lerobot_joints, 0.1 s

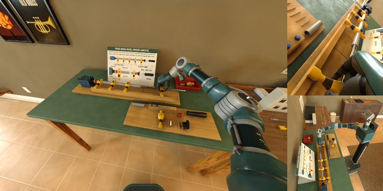R joints 80 33 -74 56 109 -76 -66, 662 -136 73, 3 -1 -100, 12 99 -1, 12, tips 16 27 124, 15 63 125, 7 45 63, -10 43 55, -22 42 50. Torso joints 654. Base. Head 0 44. Camera 137 -4 529, 72 0 -70, 0 -100 0
{"j1.pos": 79.6, "j2.pos": 33.0, "j3.pos": -73.8, "j4.pos": 56.1, "j5.pos": 108.7, "j6.pos": -75.7, "j7.pos": -65.6, "grip.pos": 12, "thumb_x.pos": 16.1, "thumb_y.pos": 26.8, "thumb_z.pos": 124.1, "index_x.pos": 15.2, "index_y.pos": 62.6, "index_z.pos": 125.3, "middle_x.pos": 6.7, "middle_y.pos": 44.6, "middle_z.pos": 63.2, "ring_x.pos": -10.1, "ring_y.pos": 43.3, "ring_z.pos": 55.4, "little_x.pos": -21.8, "little_y.pos": 41.7, "little_z.pos": 50.5, "t1.pos": 654.0, "forward.pos": 0.0, "left.pos": 0.0, "turn_left.pos": 0.0, "pan.pos": -0.1, "tilt.pos": 44.0}

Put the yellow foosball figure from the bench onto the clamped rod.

{"j1.pos": 79.8, "j2.pos": 27.2, "j3.pos": -73.6, "j4.pos": 54.6, "j5.pos": 106.1, "j6.pos": -73.3, "j7.pos": -61.5, "grip.pos": 0, "thumb_x.pos": 17.9, "thumb_y.pos": 45.8, "thumb_z.pos": 118.9, "index_x.pos": 18.1, "index_y.pos": 44.3, "index_z.pos": 118.3, "middle_x.pos": 6.7, "middle_y.pos": 44.6, "middle_z.pos": 63.1, "ring_x.pos": -10.2, "ring_y.pos": 43.6, "ring_z.pos": 55.2, "little_x.pos": -21.4, "little_y.pos": 41.7, "little_z.pos": 50.5, "t1.pos": 654.0, "forward.pos": 0.0, "left.pos": 0.1, "turn_left.pos": 0.0, "pan.pos": -0.1, "tilt.pos": 44.0}
